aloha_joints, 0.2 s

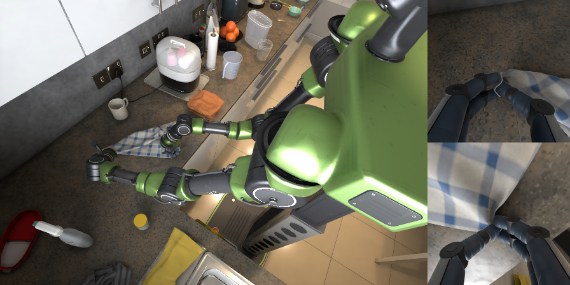R joints -32 13 82 13 -57 160, 525 77 927, 0 0 -100, -67 -74 0, 0, tips 0 -7 144, 12 1 145, -12 4 147. L joints 15 34 46 52 -67 30, 784 301 961, 72 0 -69, -15 -98 -15, 0, tips 0 4 145, 12 -6 147, -12 -3 146. Torso joints 774. Base. Camera 124 467 1903, 23 -49 -84, -84 -53 9
[0.264, 0.588, 0.805, 0.913, -1.174, 0.523, 0.00, 0.000, 0.004, 0.145, 0.012, -0.006, 0.147, -0.012, -0.003, 0.146, -0.551, 0.226, 1.431, 0.226, -0.989, 2.797, 0.00, 0.000, -0.007, 0.144, 0.012, 0.001, 0.145, -0.012, 0.004, 0.147, 0.774, 0.000, 0.000, 0.000]

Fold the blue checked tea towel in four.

[0.266, 0.574, 0.853, 0.902, -1.196, 0.551, 0.00, 0.000, -0.024, 0.126, 0.012, 0.018, 0.134, -0.012, 0.017, 0.134, -0.553, 0.222, 1.456, 0.219, -1.014, 2.806, 0.00, 0.000, 0.020, 0.127, 0.012, -0.018, 0.134, -0.012, -0.020, 0.133, 0.774, 0.000, 0.000, 0.000]
